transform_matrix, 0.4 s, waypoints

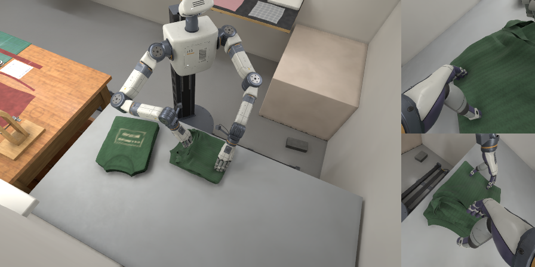R 499 -240 91, -22 -8 -97, 73 65 -23, 70, tips 15 4 124, 21 89 126, 4 89 125, -13 90 121, -28 91 108. L 680 -74 20, -6 -7 -100, -66 75 -1, 96, tips 16 9 123, 21 -106 124, 4 -106 125, -12 -107 122, -28 -103 103. Base. Camera 1209 -477 1299, -49 24 -84, 39 92 4
right matrix: -0.646 0.730 -0.225 0.499 0.759 0.645 -0.085 -0.240 0.083 -0.226 -0.971 0.091; gripper: 0.070; thumb: 0.015 0.004 0.124; index: 0.021 0.089 0.126; middle: 0.004 0.089 0.125; ring: -0.013 0.090 0.121; little: -0.028 0.091 0.108
left matrix: -0.745 -0.664 -0.059 0.680 -0.661 0.748 -0.066 -0.074 0.088 -0.010 -0.996 0.020; gripper: 0.096; thumb: 0.016 0.009 0.123; index: 0.021 -0.106 0.124; middle: 0.004 -0.106 0.125; ring: -0.012 -0.107 0.122; little: -0.028 -0.103 0.103
base: 0.000 0.000 0.000

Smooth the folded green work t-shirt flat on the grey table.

right matrix: -0.646 0.730 -0.222 0.522 0.760 0.644 -0.088 -0.224 0.079 -0.226 -0.971 0.090; index: 0.021 0.089 0.125; little: -0.028 0.092 0.108
left matrix: -0.744 -0.665 -0.065 0.680 -0.662 0.747 -0.060 -0.074 0.089 -0.001 -0.996 0.016; thumb: 0.015 0.008 0.123; index: 0.021 -0.105 0.124; middle: 0.003 -0.105 0.125; little: -0.028 -0.105 0.103
